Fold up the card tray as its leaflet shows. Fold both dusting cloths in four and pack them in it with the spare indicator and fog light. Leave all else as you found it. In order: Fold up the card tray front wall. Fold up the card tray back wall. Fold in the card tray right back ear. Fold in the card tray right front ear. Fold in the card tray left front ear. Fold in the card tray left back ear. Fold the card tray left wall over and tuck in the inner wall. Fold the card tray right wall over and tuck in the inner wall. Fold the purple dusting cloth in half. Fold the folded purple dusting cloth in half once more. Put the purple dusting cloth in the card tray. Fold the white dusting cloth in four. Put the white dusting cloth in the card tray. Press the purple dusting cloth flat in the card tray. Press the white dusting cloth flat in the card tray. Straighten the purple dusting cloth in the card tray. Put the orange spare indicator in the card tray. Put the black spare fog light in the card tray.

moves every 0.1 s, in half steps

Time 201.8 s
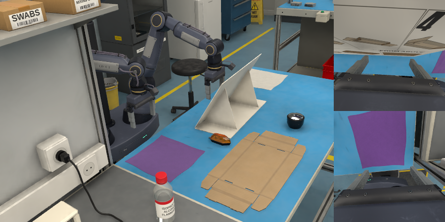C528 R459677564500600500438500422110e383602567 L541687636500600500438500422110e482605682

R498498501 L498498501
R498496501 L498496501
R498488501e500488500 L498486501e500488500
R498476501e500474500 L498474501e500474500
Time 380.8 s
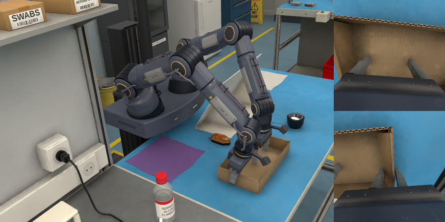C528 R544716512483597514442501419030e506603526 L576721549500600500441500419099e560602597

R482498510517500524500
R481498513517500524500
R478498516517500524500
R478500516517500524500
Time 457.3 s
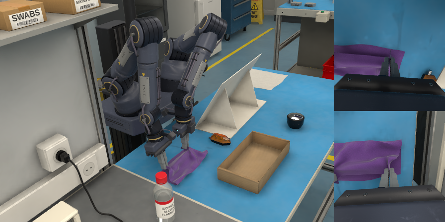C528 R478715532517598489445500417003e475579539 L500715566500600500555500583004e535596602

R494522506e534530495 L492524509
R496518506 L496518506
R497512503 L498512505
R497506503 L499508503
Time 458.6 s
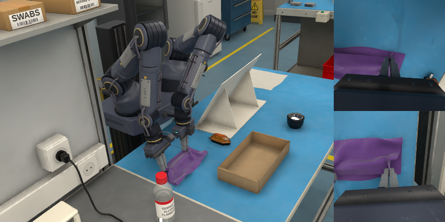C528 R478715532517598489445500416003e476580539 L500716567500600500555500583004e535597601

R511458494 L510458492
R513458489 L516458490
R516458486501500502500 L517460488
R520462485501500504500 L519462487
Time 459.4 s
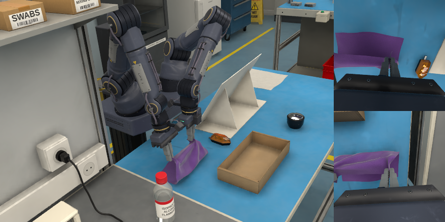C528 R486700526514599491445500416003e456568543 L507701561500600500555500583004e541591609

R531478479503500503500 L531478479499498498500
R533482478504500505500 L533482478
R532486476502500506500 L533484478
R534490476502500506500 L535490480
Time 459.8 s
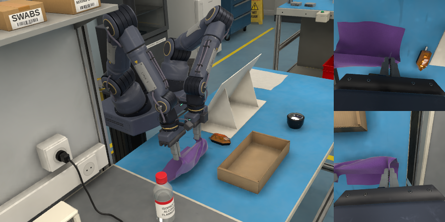C528 R493696521511599493445500416003e454568541 L514697556500600500555500584004e544591611

R533496478502500506500 L537496477
R533504478501500504500 L535504478500500500500
R531514479501500504500 L533514480
R531522479 L531522481
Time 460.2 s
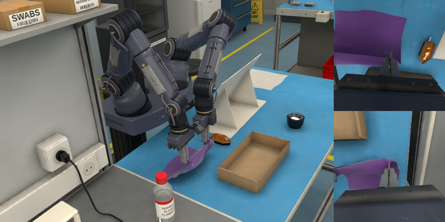C528 R499697517508600495445500416003e458572538 L521697551500600500555500584004e546595610

R528526482501500502500 L528526484
R521530488501500502500 L521530488
R513536494 L515536495
R506540498 L508540499
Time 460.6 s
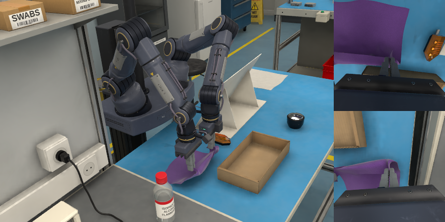C528 R505703513506600496445500416003e465579534 L526704547500600500555500584004e548601608

R499540503 L499542503e506530487
R487536511 L489536510
R477530518497500497500 L481530517
R470518523496500495500 L472520522
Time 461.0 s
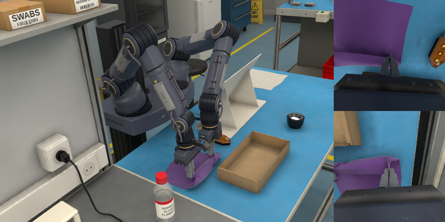C528 R503712514507600495445500416003e469583532 L525713549500600500555500584004e548605605

R467510526496500495500 L467512526
R465506527496500495500 L464508529
R463506527497500497500 L464506529
R465504527497500497500 L465504527
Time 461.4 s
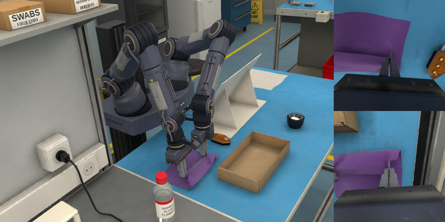C528 R496714519510599493445500416003e470581534 L518715553500600500555500584004e545603604

R465504527496500495500 L465504529
R465504527 L465504529
R464504529497500497500 L464504529
R463504527496500495500 L464504529
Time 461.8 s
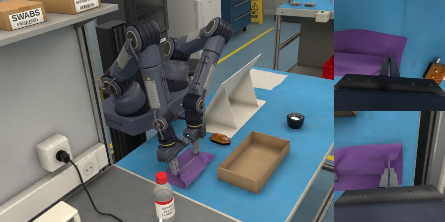C528 R488716525513599491445500416003e472580537 L510716559500600500555500584004e541600603

R465504527496500495500 L464504529
R468506524497500497500 L468506524
R473506520497500497500 L474506522
R480504515 L481504517
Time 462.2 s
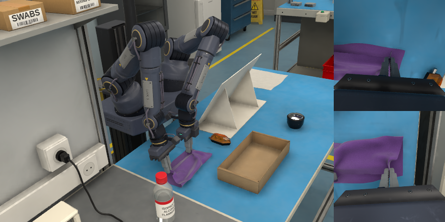C528 R481717530517598489445500416003e476582538 L503718564500600500555500584004e537599601

R487502511 L487502511
R494500506 L494500506
hold
hold
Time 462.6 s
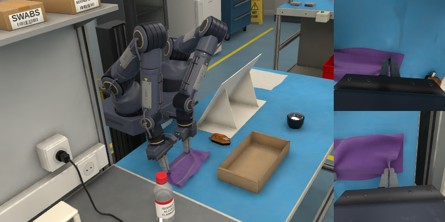C528 R480718531517598489445500416003e477582538 L502718565500600500555500584004e536598600

hold
L499500503
R496500501 L497502503
R494502502 L495502504
R492504503 L493504504
R495504504 L494504506
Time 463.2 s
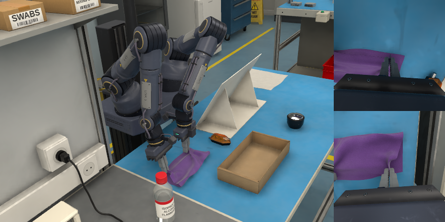C528 R479718531517598489445500416003e477583537 L501719565500600500555500584004e535599600

R495504504 L494504506
R494504502 L493504504
R494504502 L493504504
R494502502 L493504504
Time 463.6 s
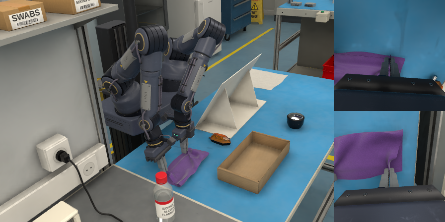C528 R478719531517598489445500416003e478584536 L499720566500600500555500584004e534599599

R496502501 L496502506
hold
hold
R499498503
hold
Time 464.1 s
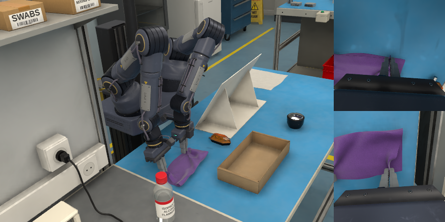C528 R477720531517598489445500416003e478585536 L499720566500600500555500584004e533599599

R499498503499500498511 L499500503500500500510
hold
hold
hold
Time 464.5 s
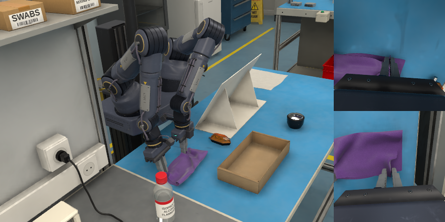C528 R477720531518598489445501416014e478585535 L498720566500600500555500584003e533599599

L501498502
hold
R501500502
hold
R501502502
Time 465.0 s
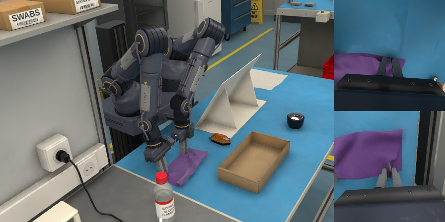C528 R477720531518598489445500416014e478585535 L499720566500600500555500584014e533599599

hold
hold
R501500502
R501502502
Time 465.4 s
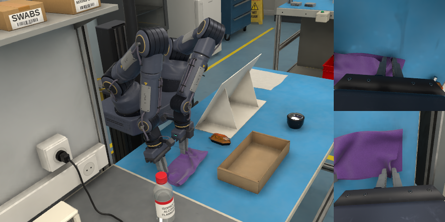C528 R478721531518598489445500416014e479586535 L499720566500600500555500584014e533599599

hold
R501502502
hold
R501500502
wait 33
R498500501498500501507 L501500504500500500506
R497500497 L503500508
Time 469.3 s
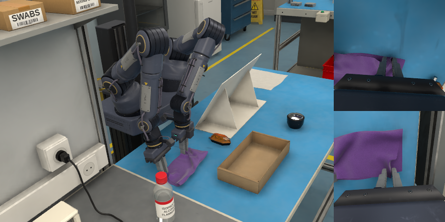C528 R477721531518598489445500416014e479586535 L499720566500600500555500584014e533599599

R496500493500500500512 L506498511500500500512
R493500492 L506498511
R494500496500500500506 L503498509500500500506
R494500496 L503500508
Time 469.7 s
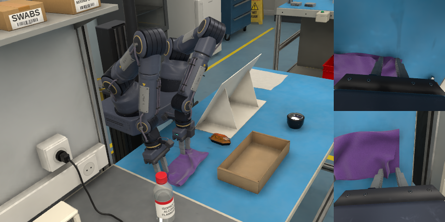C528 R476721529518598489445500416032e477586534 L500720568500600500555500584032e534599599

R497500497498500501506 L503500508498500501506
R496500495 L503500508
R494500496500500500506 L504500507500500500506
R494500494 L505502509
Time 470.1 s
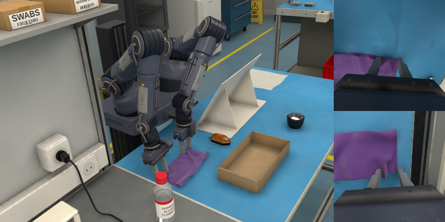C528 R476721528518598489445500416044e475586533 L501721569500600500555500584044e534598600

R494502496 L503502509
R497500497 L503502508
R496500495 L503502508
hold
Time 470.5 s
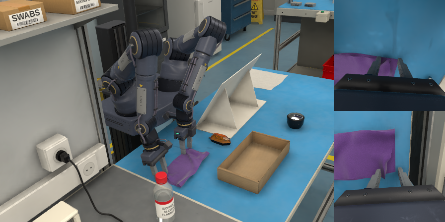C528 R475721527518598489445501416045e474586532 L501721570500600500555500584044e535598600

hold
hold
R498496501 L501494504
R498490501 L501486502500500500503
R499482503 L502470499
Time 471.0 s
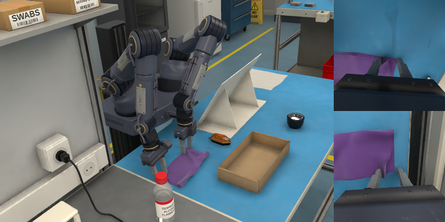C528 R475720527518598489445500416044e473585532 L501720571500600500555500584044e535597601

R499472504498500501503 L504458499500500500504
R499464504 L510452492
R499460504500500500505 L519452483501500502504
R504462507 L530468471504500505500
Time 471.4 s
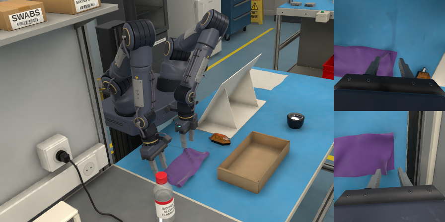C528 R475713527517598488445500416044e467578536 L504711568499600500555500584050e539593606

R512466511500500500508 L538484462504498505500
R522478516 L541496459504498507500
R528490520 L540496457504500507500
R530500526 L543496458504500505500
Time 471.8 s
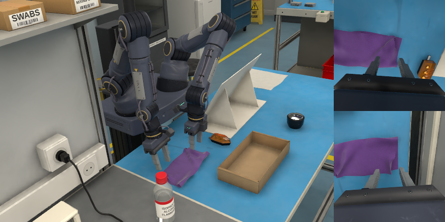C528 R478709529518598489445500416052e466573541 L511709561495600503554500584050e546598608

R529504528 L543496458502498506503
R527504531 L540498457502498506500
R527504531500500500503 L536498452504500507504
R527504529 L523502450504500507500
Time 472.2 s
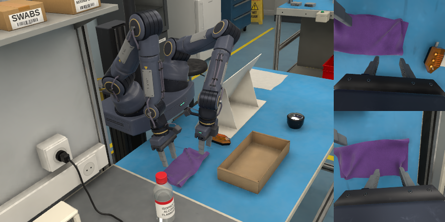C528 R485710536517598489445500416052e475574546 L521708550490599507554500584054e550606606

R527506529500498500500 L513506445504498507500
R527506531 L498510444502500506500
R527506531 L485512444502500506500
R524504528 L481512451504500505500
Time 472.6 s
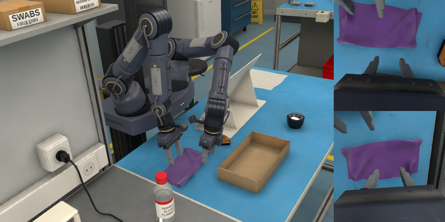C528 R491711542517598489446500416055e482576553 L521710537485598510554500584054e546616599

R520502523 L481510458
R515502518 L486508471501500502500
R508502512 L490504482
R504500507500498500500
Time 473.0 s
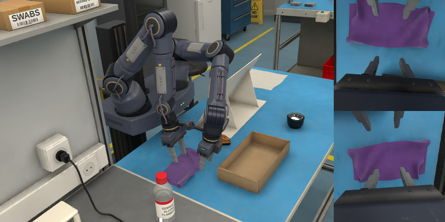C528 R494712545517598489446500416055e486576556 L518712531483598511554499584054e541622594

hold
hold
hold
B496500500
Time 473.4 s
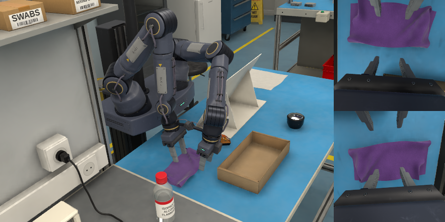C528 R494712545517598489447500415055e486576556 L518712530483598511554500584054e541622594

B486500500
B477500500
L496496506500500500500 B476500500
B486500500
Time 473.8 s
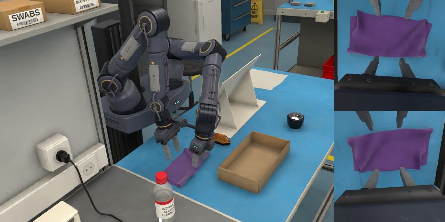C528 R487712551518598489447500415055e480576561 L511712536483598511554500584054e535622599

hold
hold
L500500500
hold
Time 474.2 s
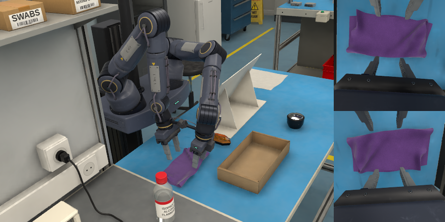C528 R488712550517598489447500415055e479576561 L512713535483598512553500585054e534623599

hold
hold
hold
R499502503 L499502503
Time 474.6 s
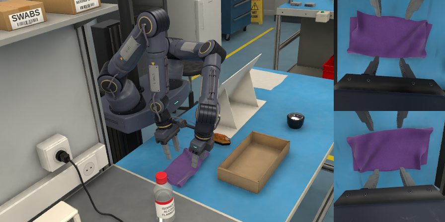C528 R488712550517598489447500415055e479576562 L511712535483598511554500584054e534622599

R499504503499500498497 L499504503500500500497
R499510503497500497500 L497510503501500502500
R499516503496500495500 L498514505
R501520502496500493500 L498518505501500502500
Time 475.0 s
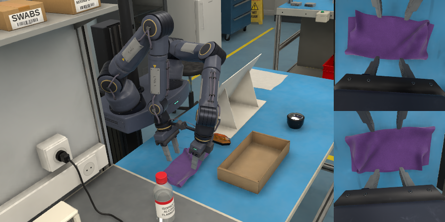C528 R488715551520597487447500415052e483579562 L511715536482598512554500584051e534624599

R501518502496500493493 L497518503501500502493
R499518503496500495500 L497518503501500504500
R499518503496500495500 L498516505
R499514503 L498512505
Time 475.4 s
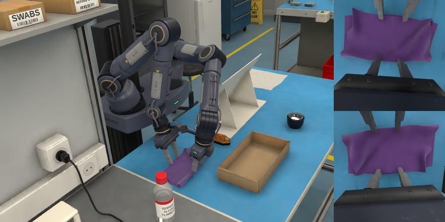C528 R488719551524596485447500415045e488585562 L510719536480597513554500584045e534627598

R499508503499500496500 L499508503
L499504503
R499500503 L499500503
hold
hold
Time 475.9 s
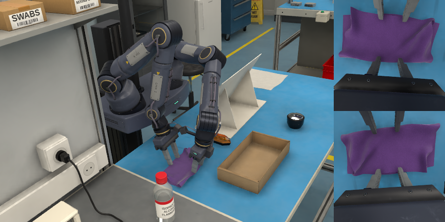C528 R488720551525596484447500415045e490587561 L510720536480597513554500584045e534628598

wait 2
R501502502 L499500503
L499504503
R499504503 L501506502
L501504502
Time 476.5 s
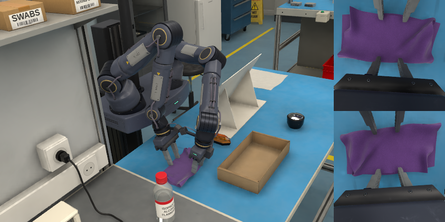C528 R488720551525596484447500415045e490588561 L510721536480597513554500584045e534629598

R499502503500500500497 L501504502501500502497
R501504502500500500496 L499506503500500500509
R500502500500500500509
R500502500500500500490
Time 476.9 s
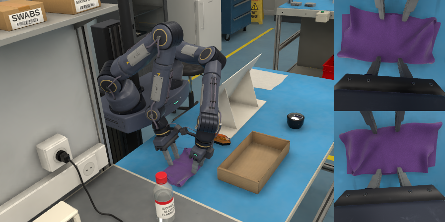C528 R488721551525596485447500415042e491588560 L510721536480597512554501584045e534629598

R500502500500500500503 L501504502
hold
L501504502502500499500
hold
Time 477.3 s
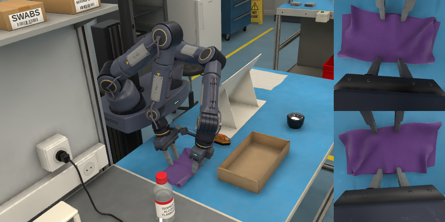C528 R488721551525596485447500415044e490588560 L510721536479597512554501584044e534629598

hold
hold
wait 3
R500504500498500501500 L499504503498500501500
R500502500498500501495 L499504503498500501495
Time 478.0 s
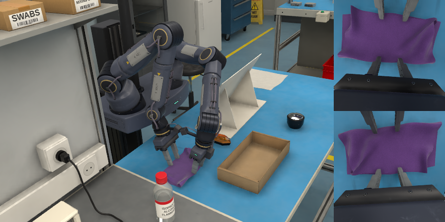C528 R488721551525596484447500415044e491589561 L510721536479597512554501584044e534629598

hold
hold
hold
hold
